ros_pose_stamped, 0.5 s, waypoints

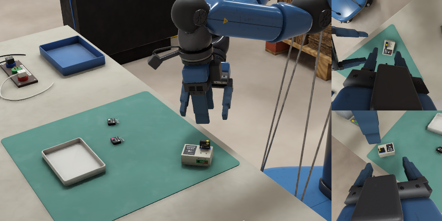R 566 162 72, 54 61 -58, 75 -66 0, 87. L 608 233 123, -9 7 -99, 66 76 -1, 50. Camera 1143 1107 739, -39 -77 -51, -88 47 -4
right_pose: {position: {x: 0.5663, y: 0.1618, z: 0.0722}, orientation: {x: -0.812, y: -0.364, z: -0.415, w: 0.188}}
right_gripper: {position: 0.0873}
left_pose: {position: {x: 0.6078, y: 0.2327, z: 0.1233}, orientation: {x: -0.349, y: -0.935, z: -0.017, w: 0.056}}
left_gripper: {position: 0.0498}

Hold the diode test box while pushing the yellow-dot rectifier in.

finished: true
